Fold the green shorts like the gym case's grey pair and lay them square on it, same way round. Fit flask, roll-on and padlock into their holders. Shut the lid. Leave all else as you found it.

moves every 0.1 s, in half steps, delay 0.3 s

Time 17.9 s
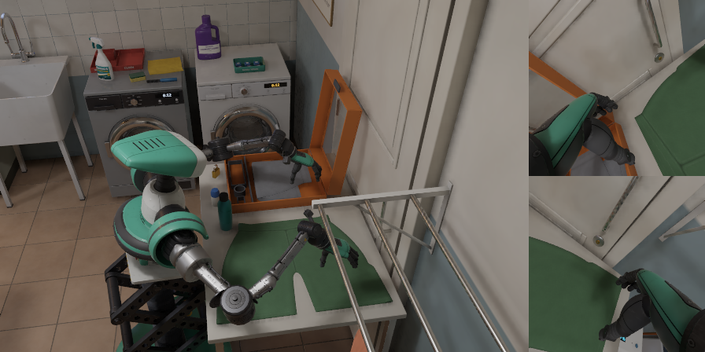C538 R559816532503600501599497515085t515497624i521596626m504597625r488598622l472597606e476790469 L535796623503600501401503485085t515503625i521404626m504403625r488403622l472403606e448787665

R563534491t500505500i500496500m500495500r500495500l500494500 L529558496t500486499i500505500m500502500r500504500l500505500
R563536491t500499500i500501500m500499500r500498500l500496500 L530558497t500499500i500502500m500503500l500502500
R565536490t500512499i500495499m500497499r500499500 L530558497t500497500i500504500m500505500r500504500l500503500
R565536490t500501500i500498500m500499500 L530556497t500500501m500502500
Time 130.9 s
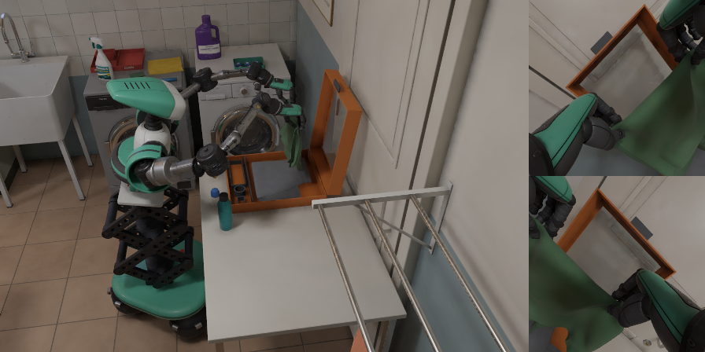C538 R531766678533594504589467532002t517534624i522552626m503550627r487547622l472549609e448751598 L525766726533594504406533510001t514465624i521448626m503449627r487452622l472451610e423761776

R543500500501498493500 L543498500501500493500e517502477
R543498500501500493500 L541496501501498493500
R541498501501500493500 L539498502501498493500
R542496502501500493500 L539498502500500491500
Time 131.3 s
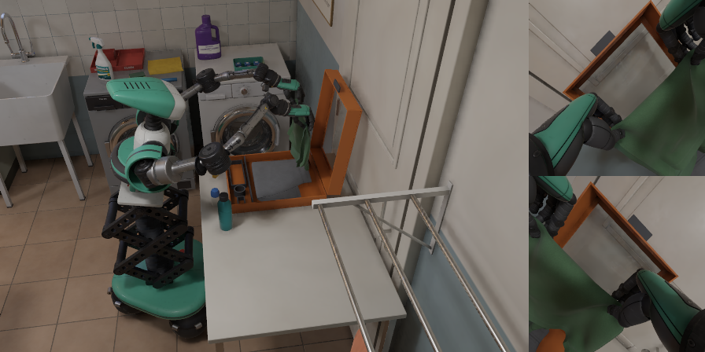C538 R540766678537593505587464532002t517534624i522552626m503550627r487547622l472549609e450753602 L534766726537593505407536510001t514465624i521448626m503449627r487452622l472451610e427760771

R542498502501500493500 L542498502501500493500
R541498505502500492500 L543498504501498493500
R541498505502500492500 L541498505501498493500
R540500503501500493500 L540500506502500492500
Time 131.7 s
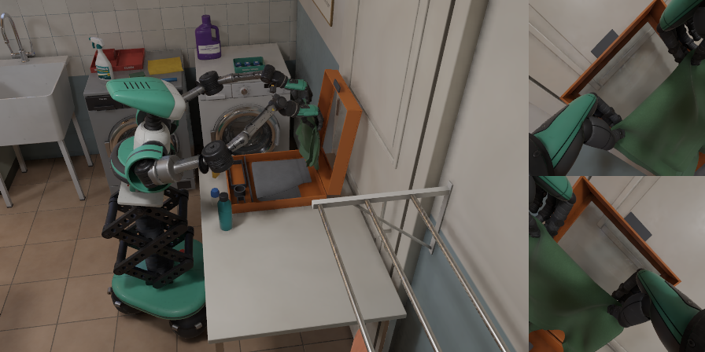C538 R549766678541591505586460532002t517534624i522552626m503550627r487547622l472549609e451755608 L543766726541591505409540509001t514464624i521448626m503449627r487452622l472451610e430760766

R534498504501498493500 L532498505501500493500
R525498505 L524498503
R513498502 L512498501500498496500
L503498501
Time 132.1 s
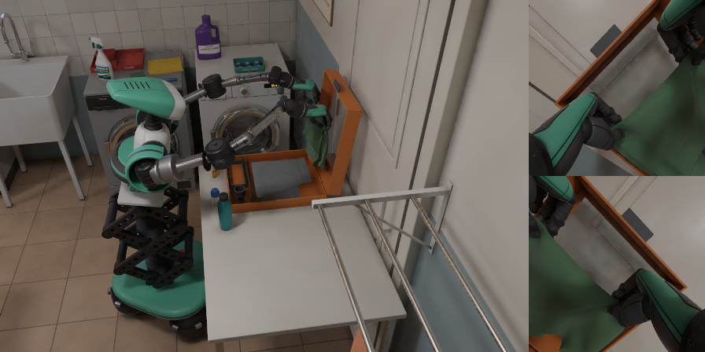C538 R558766679545589506584456532002t517534624i522552626m503550627r487547622l472549609e453757616 L552766727545589506411544510001t514464624i521448626m503449627r487452622l472451610e434761760

hold
R497496499
hold
hold
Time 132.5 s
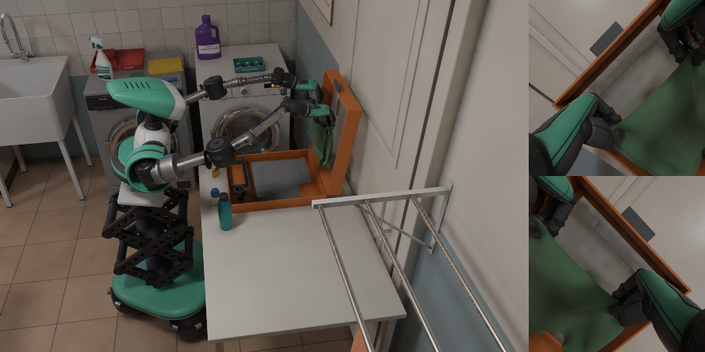C538 R561766680546589507583454532002t517534624i522552626m503550627r487547622l472549609e453758620 L555766727547588507412546509001t514464624i521448626m503449627r487452622l472451610e436762757

hold
R496496497 L497496499
hold
hold
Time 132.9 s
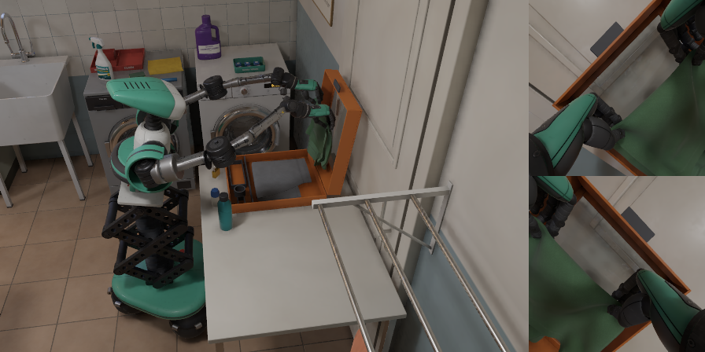C538 R561766680546588507583454532002t517534624i522552626m503550627r487547622l472549609e453758620 L554766727547588507412546509001t514464624i521448626m503449627r487452622l472451610e436762757

hold
R500498500
hold
hold
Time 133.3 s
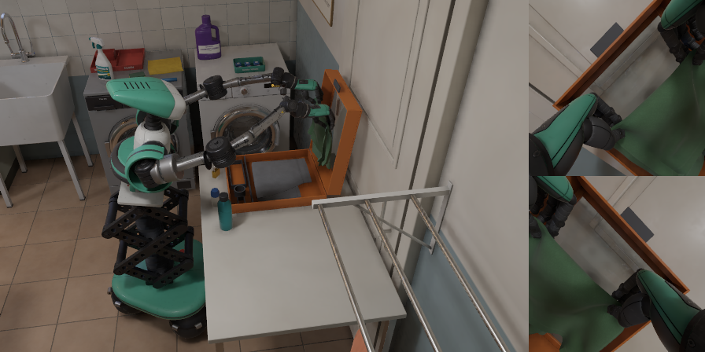C538 R561766679546588507583454532002t517534624i522552626m503550627r487547622l472549609e453758619 L554766727547588507412546509001t514464624i521448626m503449627r487452622l472451610e436762757

hold
hold
hold
hold
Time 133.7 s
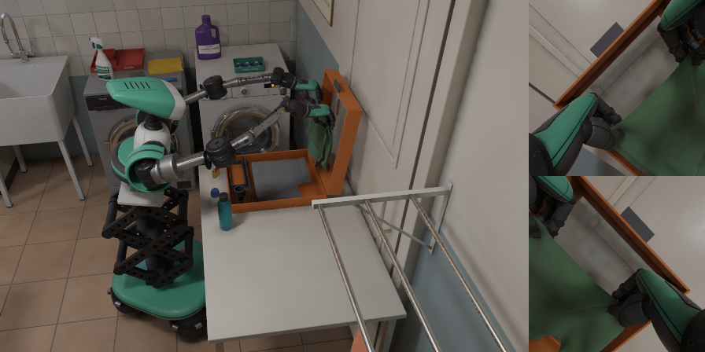C538 R561766679546588507583454532002t517534624i522552626m503550627r487547622l472549609e453758620 L554766727547588507412546509001t514464624i521448626m503449627r487452622l472451610e436762757

hold
hold
hold
hold
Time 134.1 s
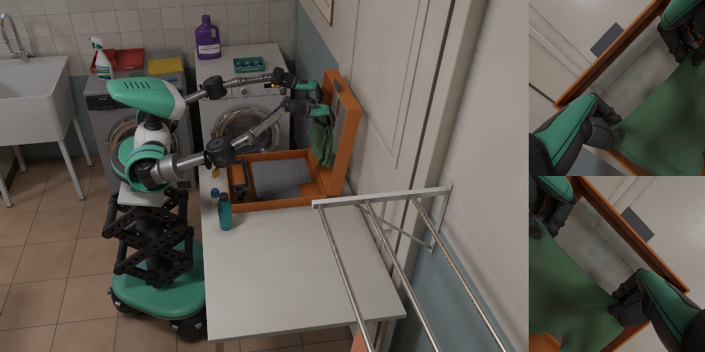C538 R561766679546588507583454532002t517534624i522552626m503550627r487547622l472549609e453758620 L554766727547588507412546509001t514464624i521448626m503449627r487452622l472451610e436762757

hold
hold
hold
hold
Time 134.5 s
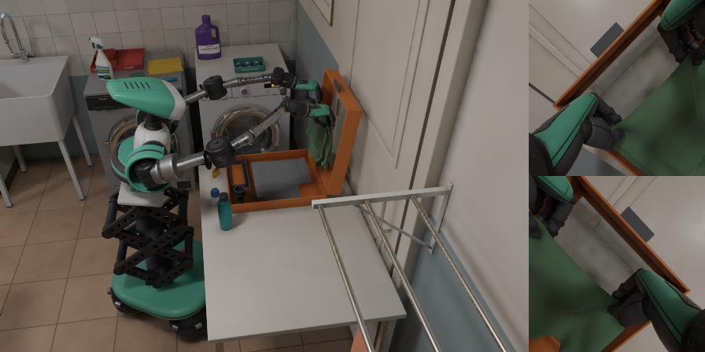C538 R561766679546588507583454532002t517534624i522552626m503550627r487547622l472549609e453758620 L554766727547588507412546509001t514464624i521448626m503449627r487452622l472451610e436762757

hold
hold
hold
hold
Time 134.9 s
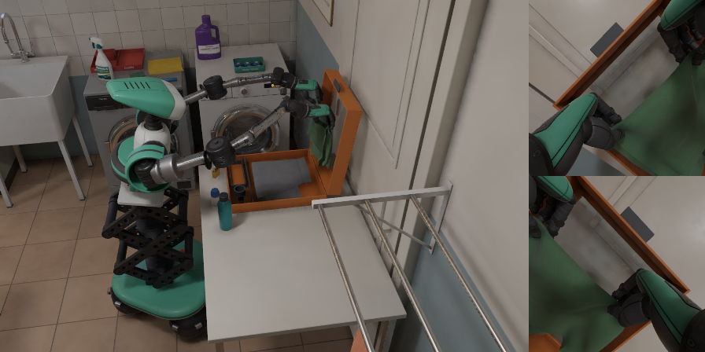C538 R561766679546588507583454532002t517534624i522552626m503550627r487547622l472549609e453758620 L554766727547588507412546509001t514464624i521448626m503449627r487452622l472451610e436762757

hold
hold
hold
hold
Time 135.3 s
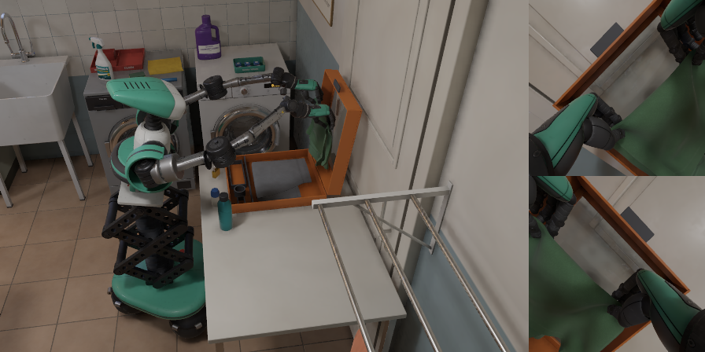C538 R561766679546588507583454532002t517534624i522552626m503550627r487547622l472549609e453758620 L554766727547588507412546509001t514464624i521448626m503449627r487452622l472451610e436762757

hold
hold
R500502500 L502502499
R503508501 L504506500
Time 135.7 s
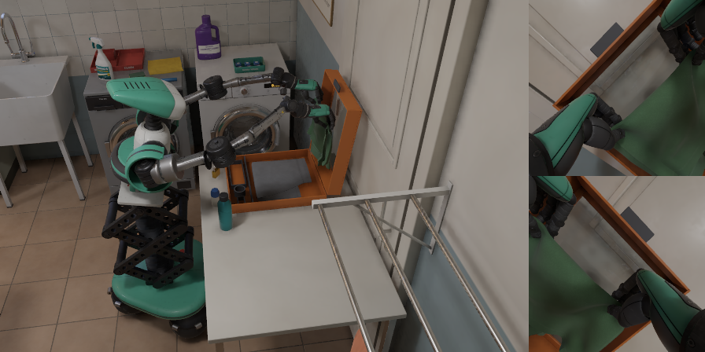C538 R561766679546588507583454532002t517534624i522552626m503550627r487547622l472549609e453758620 L554766727547588507412546509001t514464624i521448626m503449627r487452622l472451610e436762757

R505514502 L504512500
R505516502499500498500 L503514501
R503514501 L501514502501502502500
R499512498 L498512501
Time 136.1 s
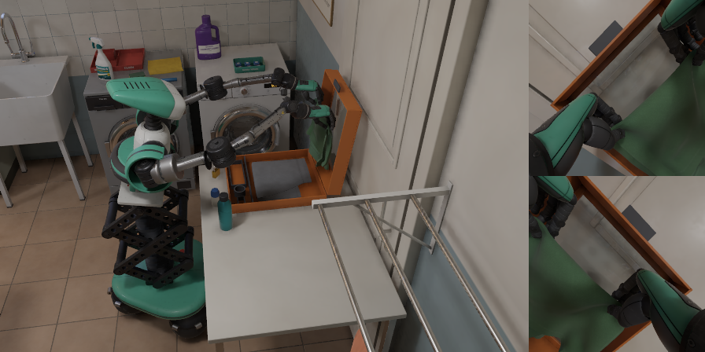C538 R562767679546588507583454532002t517534624i522552626m503550627r487547622l472549609e453759620 L555767727547588507412546509001t514464624i521448626m503449627r487452622l472451610e436762757

R495510498 L493510499500500500500
R489510497 L487508498
R483508498 L483506498e492494518
R478506496 L478506498
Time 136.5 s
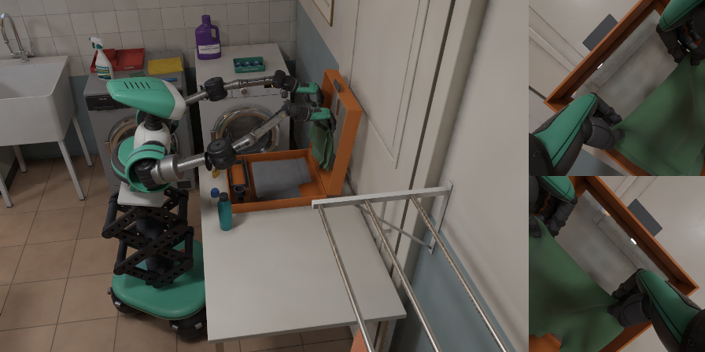C538 R563770680547588506583454533002t517534624i522552626m503550627r487547622l472549609e454760620 L555770727546589507411545510001t514464624i521448626m503449627r487452622l472451610e436764757

R476504497e497494470 L476504497
R478504496e497494472 L476504497
R478506498e495496473 L477506499
R480506497e496500475 L480506497
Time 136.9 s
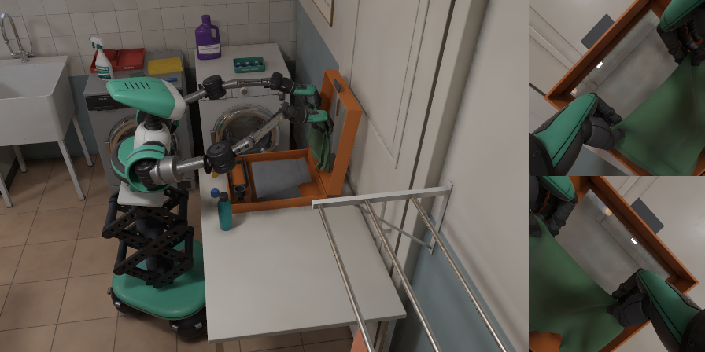C538 R559772679547588506583454532002t517534624i522552626m503550627r487547622l472549609e454761614 L552772727546588507412546509001t514464624i521448626m503449627r487452622l472451610e434763761

R482510496e499500480 L481510499
R485512497e497500481 L483510498
R485512497 L485512497
R486510499 L485512497
